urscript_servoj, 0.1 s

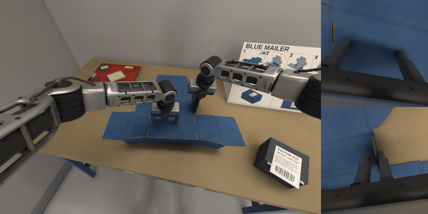R joints 75 29 -92 68 76 -68 46, 571 -175 62, 18 3 -98, -6 -100 -5, 16. L joints 70 5 -98 69 69 -72 65, 476 -21 16, 11 -1 -99, -7 -100 0, 92. Torso joints 472. Base. Head 0 49. Camera 116 0 522, 66 0 -75, 0 -100 0
servoj([1.3116, 0.5070, -1.6076, 1.1920, 1.3235, -1.1823, 0.8020]) # right
rq_move(219) # right
servoj([1.2292, 0.0840, -1.7035, 1.1980, 1.2018, -1.2576, 1.1356]) # left
rq_move(43) # left
set_torso([0.472])
set_base([0.000, 0.000, 0.0000])
set_head([-0.0010, 0.8508])

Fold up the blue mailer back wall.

servoj([1.3438, 0.4455, -1.6526, 1.0769, 1.3571, -1.1909, 0.7508]) # right
servoj([1.2092, 0.0767, -1.7139, 1.1732, 1.1956, -1.2345, 1.1219]) # left
rq_move(42) # left
set_torso([0.470])
set_base([0.000, 0.000, -0.0004])
set_head([0.0001, 0.8497])
